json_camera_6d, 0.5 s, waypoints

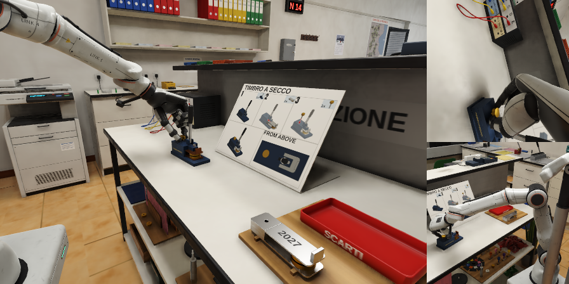R -125 -25 920, 45 89 3, 47 -26 84, 10, tips 21 43 177, 22 87 178, 9 62 105, -14 57 94, -30 55 84. Base. Camera 323, -1 -96 -29
{"arm": {"position": [-0.125, -0.025, 0.920], "rotation": [-0.759, 0.368, 0.537, 0.468, -0.265, 0.843], "gripper": 0.010, "thumb": [0.021, 0.043, 0.177], "index": [0.022, 0.087, 0.178], "middle": [0.009, 0.062, 0.105], "ring": [-0.014, 0.057, 0.094], "little": [-0.030, 0.055, 0.084]}, "base": [0.000, 0.000, 0.000]}

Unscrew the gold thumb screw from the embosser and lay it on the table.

{"arm": {"position": [-0.125, -0.024, 0.919], "rotation": [-0.827, 0.413, 0.381, 0.280, -0.284, 0.917], "gripper": 0.000, "thumb": [0.022, 0.061, 0.171], "index": [0.024, 0.072, 0.172], "middle": [0.009, 0.062, 0.097], "ring": [-0.014, 0.057, 0.086], "little": [-0.029, 0.057, 0.078]}, "base": [0.000, 0.000, 0.000]}
